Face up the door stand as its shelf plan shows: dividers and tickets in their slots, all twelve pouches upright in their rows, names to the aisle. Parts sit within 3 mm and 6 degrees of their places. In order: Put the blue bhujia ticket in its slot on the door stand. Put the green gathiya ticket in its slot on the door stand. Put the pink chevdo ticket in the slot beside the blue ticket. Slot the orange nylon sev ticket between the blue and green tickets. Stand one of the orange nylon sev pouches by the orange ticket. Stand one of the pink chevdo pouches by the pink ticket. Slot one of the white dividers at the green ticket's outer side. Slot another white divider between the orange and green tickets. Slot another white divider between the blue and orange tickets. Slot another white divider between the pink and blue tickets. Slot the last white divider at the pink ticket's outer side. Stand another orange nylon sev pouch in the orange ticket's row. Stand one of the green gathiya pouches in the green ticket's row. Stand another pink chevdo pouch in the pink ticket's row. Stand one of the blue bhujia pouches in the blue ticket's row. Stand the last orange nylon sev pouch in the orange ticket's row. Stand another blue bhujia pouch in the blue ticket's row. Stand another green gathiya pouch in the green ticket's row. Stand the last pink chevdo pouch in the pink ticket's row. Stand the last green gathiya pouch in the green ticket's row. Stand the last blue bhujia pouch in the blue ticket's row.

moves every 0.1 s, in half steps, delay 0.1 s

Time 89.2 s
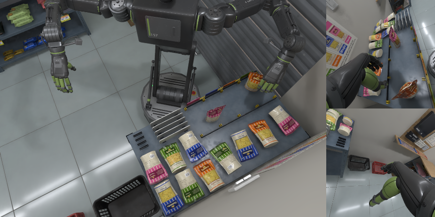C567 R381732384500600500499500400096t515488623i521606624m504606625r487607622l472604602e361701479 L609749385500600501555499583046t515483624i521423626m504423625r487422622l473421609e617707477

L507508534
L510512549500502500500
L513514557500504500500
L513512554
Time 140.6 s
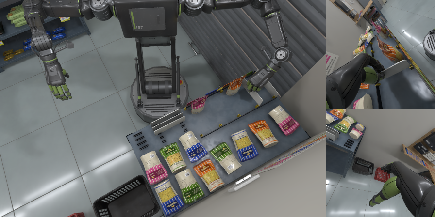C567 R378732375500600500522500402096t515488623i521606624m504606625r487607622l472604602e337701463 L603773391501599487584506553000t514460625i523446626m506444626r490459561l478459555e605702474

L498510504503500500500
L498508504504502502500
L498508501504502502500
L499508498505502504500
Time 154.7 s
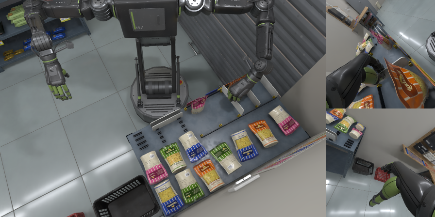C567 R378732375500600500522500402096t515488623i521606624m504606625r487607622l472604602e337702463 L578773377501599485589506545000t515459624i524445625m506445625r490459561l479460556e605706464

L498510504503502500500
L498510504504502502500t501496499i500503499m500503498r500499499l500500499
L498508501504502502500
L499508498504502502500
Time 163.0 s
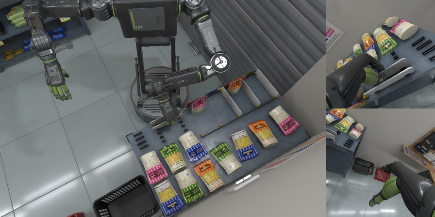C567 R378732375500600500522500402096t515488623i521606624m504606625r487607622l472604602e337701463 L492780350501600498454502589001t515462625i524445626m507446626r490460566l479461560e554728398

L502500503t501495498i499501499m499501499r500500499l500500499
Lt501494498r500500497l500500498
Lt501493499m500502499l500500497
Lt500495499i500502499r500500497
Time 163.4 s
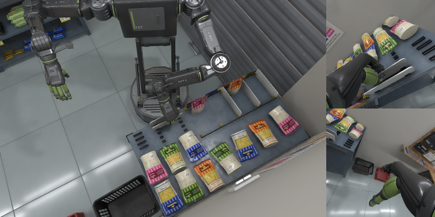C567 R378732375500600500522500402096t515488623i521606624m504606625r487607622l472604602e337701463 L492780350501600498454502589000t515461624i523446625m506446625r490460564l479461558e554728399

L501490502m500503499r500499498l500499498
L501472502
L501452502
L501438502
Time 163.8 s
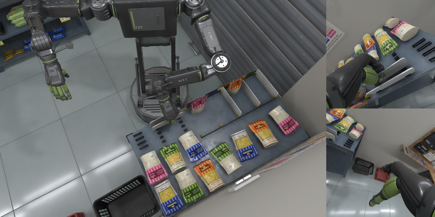C567 R378732375500600500522500402096t515488623i521606624m504606625r487607622l472604602e337701463 L492777350501600498454502589000t515461624i524446625m506446626r490459562l478460556e554727398

L504426502e506460491
L509418503500504500500e513454494
L526416509500518500500e539454507
L552418515500536497500
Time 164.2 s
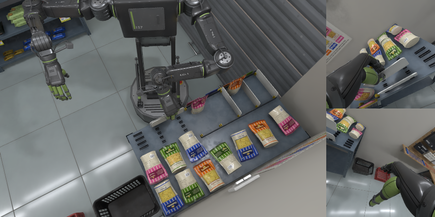C567 R378732375500600500522500402096t515488623i521606624m504606625r487607622l472604602e337701463 L494760350501600498457503590000t515461624i524446625m506446626r490459562l478460556e555719397

L574426522500548497500
L583438525500556497500
L583452525500556497500
L582460523499556498500
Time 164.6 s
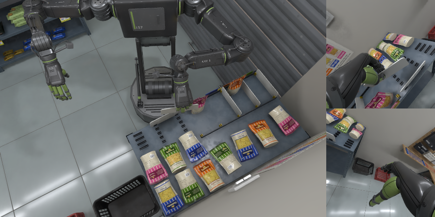C567 R378732375500600500522500402096t515488623i521606624m504606625r487607622l472604602e337702463 L509745354502600497493503600000t515461624i524446625m506446626r490459562l478460556e575711407

L579468523499554498500
L575474523500552497500
L570478520499548498500
L566484517497544500500
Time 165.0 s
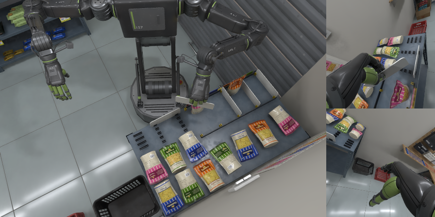C567 R378732375500600500522500402096t515488623i521606624m504606625r487607622l472604602e337702463 L526739359502600495532504595000t515461624i524446625m506446626r490459562l478460556e593707426

L561488518499544498500
L560490516498542497500
L559492518499540498500
L559496518499540498500
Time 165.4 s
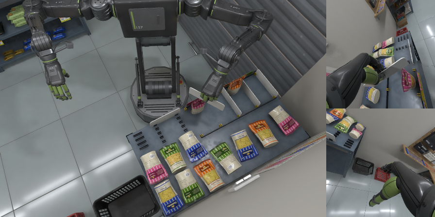C567 R378732375500600500522500402096t515488623i521606624m504606625r487607622l472604602e337702463 L539736362502600492560505580000t515461624i524446625m506446626r490459562l478460556e600706440

L559500518497540500500
L559504518497540500500
L555510515499540498500
L549520514499536498500
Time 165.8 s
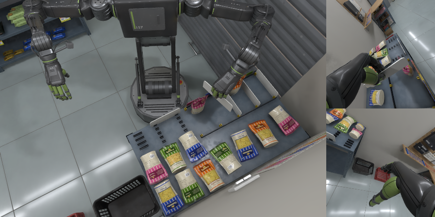C567 R378732375500600500522500402096t515488623i521606624m504606625r487607622l472604602e337702463 L552736366499600490581506559000t515461624i524446625m506446626r490459562l478460556e602706449

L537534511497526500500
L522550507499514498500
L508562504
L501572502e502504506
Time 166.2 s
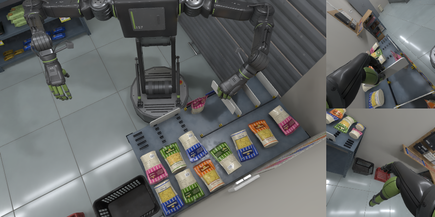C567 R378732375500600500522500402096t515488623i521606624m504606625r487607622l472604602e337702463 L559744367498599490589506545000t515461624i524446625m506446626r490459562l478460556e603707451

L498572501
L497566500
L492562496
L483556493
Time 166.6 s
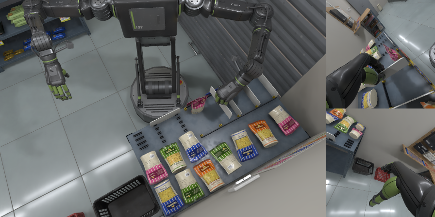C567 R378732375500600500522500402096t515488623i521606624m504606625r487607622l472604602e337701463 L558759367499599490589506545000t515461624i524446625m506446626r490459562l478460556e603709452

L476544490
L474528487
L478514489
hold
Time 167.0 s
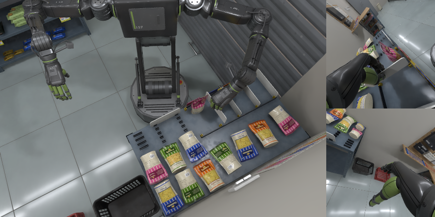C567 R378732375500600500522500402096t515488623i521606624m504606625r487607622l472604602e337701463 L553768365498599490589506545000t515461624i524446625m506446626r490459562l478460556e602712448

hold
hold
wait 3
L498500501500502500500
hold
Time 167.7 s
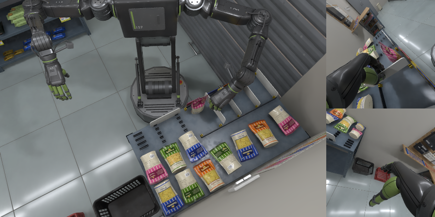C567 R378732375500600500522500402096t515488623i521606624m504606625r487607622l472604602e337701463 L552768364499599490589506545000t515461624i524446625m506446626r490459562l478460556e601713447

hold
L501500502
Lt501496499i500501500m500504498r499500499l500500499
hold
L501504502499500498500
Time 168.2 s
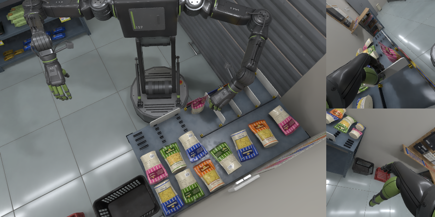C567 R378732375500600500522500402096t515488623i521606624m504606625r487607622l472604602e337701463 L552768364498599490589506545000t515461624i524445625m506446625r490459561l478460555e601713447

L498514501497500495500
L497518502495500493500
L498516501
L500514500
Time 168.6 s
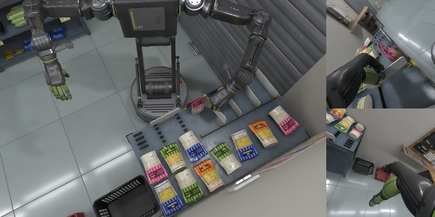C567 R378732375500600500522500402096t515488623i521606624m504606625r487607622l472604602e337701463 L552770364501599488590504544000t516461625i524445626m507447625r490459561l478460555e601713447

L497514500498498501500
L498514501500496500500
L500512503500498500500
L498510504501500502500
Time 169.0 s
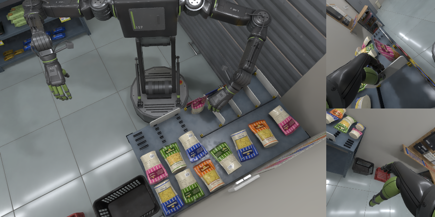C567 R378732375500600500522500402096t515488623i521606624m504606625r487607622l472604602e337701463 L552774364502599488589504546000t516461625i524445626m507447625r490459561l478460555e601714447

L498508504504502502500
L498508504504502502500
L498508501504502502500
L500510497505502504500
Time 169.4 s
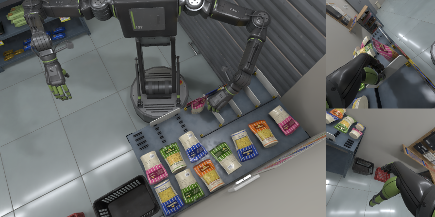C567 R378732375500600500522500402096t515488623i521606624m504606625r487607622l472604602e337701463 L551775365500599490589504545000t516461625i524445626m507447625r490459561l478460555e601714447

L501510494508502504500
L502508496508500504500
hold
hold
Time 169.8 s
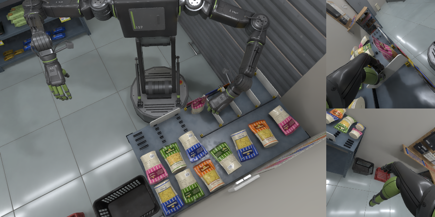C567 R378732375500600500522500402096t515488623i521606624m504606625r487607622l472604602e337701463 L551777364497600495589505544000t516461625i524445626m507447625r490459561l478460555e600716444

L501502502t499495498i499502499m499502499l501500500
hold
hold
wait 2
L500484500
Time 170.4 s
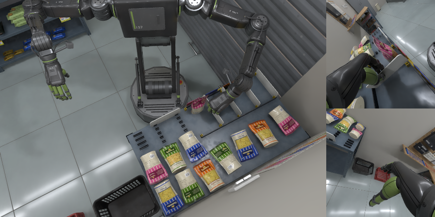C567 R378732375500600500522500402096t515488623i521606624m504606625r487607622l472604602e337701463 L552777364497600495589505545000t515461624i524445625m506447625r490459561l479460555e600716444

L500468500
L500466500496502498500
L500474503495502496500
L500482503491502494500
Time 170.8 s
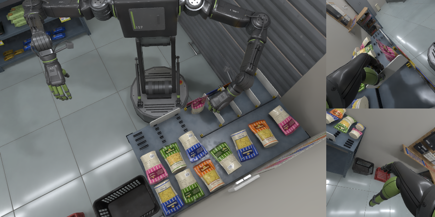C567 R378732375500600500522500402096t515488623i521606624m504606625r487607622l472604602e337701463 L552772364498600493590505544000t515461624i524445625m506447625r490459561l479460555e600715445

L501490504487504492500
L501494504484506491500
L501496504485506493500
L501496504487504492500
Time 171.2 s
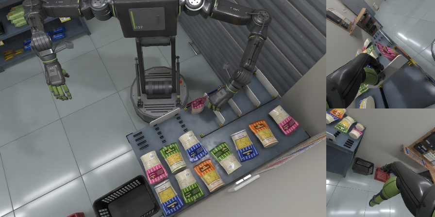C567 R378732375500600500522500402096t515488623i521606624m504606625r487607622l472604602e337701463 L552770364503599484591503541000t515461624i524445625m506447625r490459561l479460555e601713447

L500494503487504492500
L500494503488504494500
L500496503489504495500
L500498503493502497500
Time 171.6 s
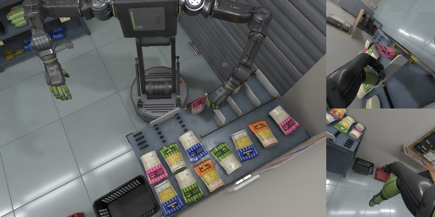C567 R378732375500600500522500402096t515488623i521606624m504606625r487607622l472604602e337701463 L552768364508596475593502538000t515461624i524445625m506447625r490459561l479460555e602712450

hold
hold
hold
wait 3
L501510502501500502500
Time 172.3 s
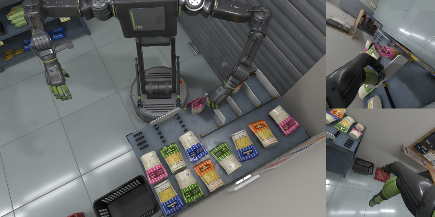C567 R378732375500600500522500402096t515488623i521606624m504606625r487607622l472604602e337701463 L552768364509596473593502537000t515461624i524445625m506447625r490459561l479460555e603712451

L501520502503500505500
L498520501
L498514501501498502500
L497512500e500494497
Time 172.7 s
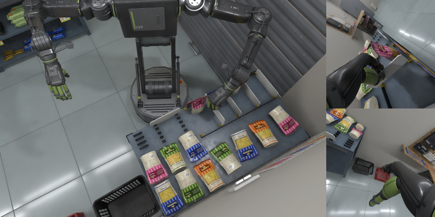C567 R378732375500600500522500402096t515488623i521606624m504606625r487607622l472604602e337701463 L552772364506596475593504537000t515461624i524445625m506447625r490459561l479460555e602713451

L497514500500498500500e499496496
L498512501
L499512506t499496499
L499510506503500500500
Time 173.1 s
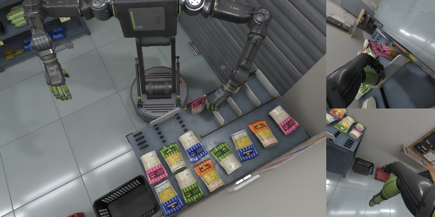C567 R378732375500600500522500402096t515488623i521606624m504606625r487607622l472604602e337701463 L552774364507597475592504539000t515461624i524445625m506447625r490459561l479460555e602712450

L498508504504502502500
L498506501504502502500
L499508498504502502500
L502510496508500504500
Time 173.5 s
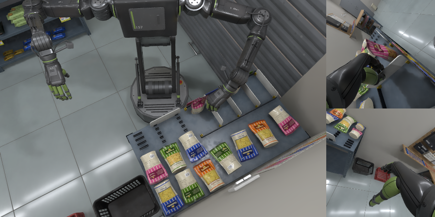C567 R378732375500600500522500402096t515488623i521606624m504606625r487607622l472604602e337701463 L551776365505597477593504538000t515461624i524445625m506447625r490459561l479460555e602713449

L504510495511500505500
hold
hold
hold
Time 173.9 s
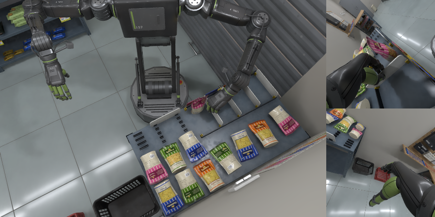C567 R378732375500600500522500402096t515488623i521606624m504606625r487607622l472604602e337701463 L551778364503598482592504538000t515461624i524445625m506447625r490459561l479460555e601714447

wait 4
L501508502
L501514502
L500516500
L500514500
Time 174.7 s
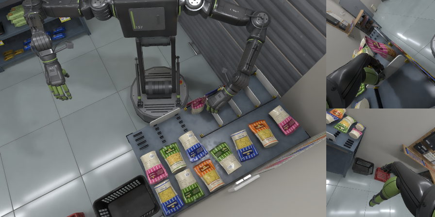C567 R378732375500600500522500402096t515488623i521606624m504606625r487607622l472604602e337701463 L552779364503598482592504538000t515461624i524445625m506447625r490459561l479460555e601715447

hold
hold
hold
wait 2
Lt500498500i500501500m500501500
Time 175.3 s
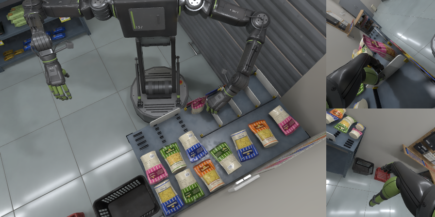C567 R378732375500600500522500402096t515488623i521606624m504606625r487607622l472604602e337701463 L552781364503598482592504538000t514461625i524445625m506447625r490459561l479460555e601715446

Lt500499500i500501500m500501500
Lt500502500i500498500m500498500
Lt500504500i500495500m500496500
Lt500506500i500494500m500493500r500500501l500500501
Lt501504500i500496500r500500502l500500502
hold
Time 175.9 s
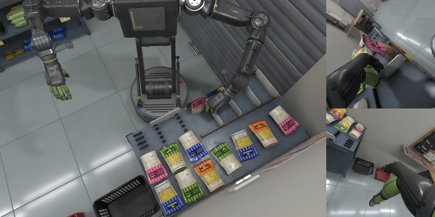C567 R378732375500600500522500402096t515488623i521606624m504606625r487607622l472604602e337701463 L552781364503598482592504538011t514466625i524440625m506441625r490459561l478460555e601715446

Lr500500502l500500502
L500490500r500500502
L500472500r500500502
L500450500500498500500r500500502l501500501
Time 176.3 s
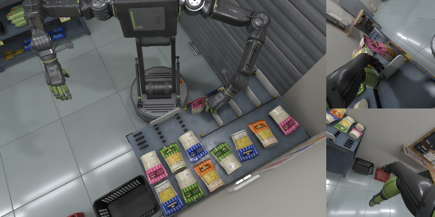C567 R378732375500600500522500402096t515488623i521606624m504606625r487607622l472604602e337701463 L552780364503598482592504538013t515467625i524439625m506439625r490459564l478460558e601715446

L496430498
L488416494501490502500
L476408490503478500500l500501501
L466418490503470500500
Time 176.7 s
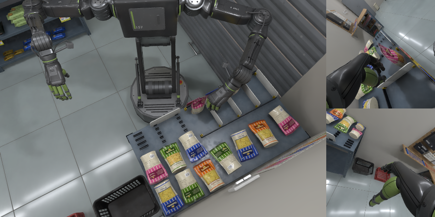C567 R378732375500600500522500402096t515488623i521606624m504606625r487607622l472604602e337701463 L550764363503599483590504543013t515467625i524439625m506439625r490459565l479460559e601712447

L458438488504466502500
L454456490502464503500
L453468492502462503500e492492474
L452478494504462502500e490488468
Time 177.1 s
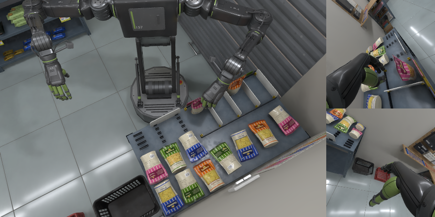C567 R378732375500600500522500402096t515488623i521606624m504606625r487607622l472604602e337701463 L541751361506599487576504565013t515467625i524439625m506439625r490459566l478461559e601710443

L449482494502460503500e485494461
L448488492502458503500
L445494492503456505500
L441500492503454505500
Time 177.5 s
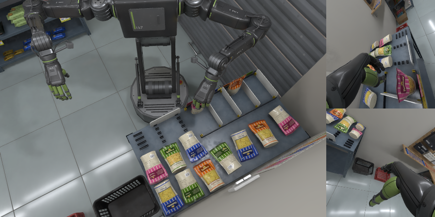C567 R378732375500600500522500402096t515488623i521606624m504606625r487607622l472604602e337702463 L530748359508599491553503584013t515467625i524439625m506439625r490459566l478461559e597708435

L439506494502452506500
L435510494501450504500
L429518493502446506500
L427526493502444506500
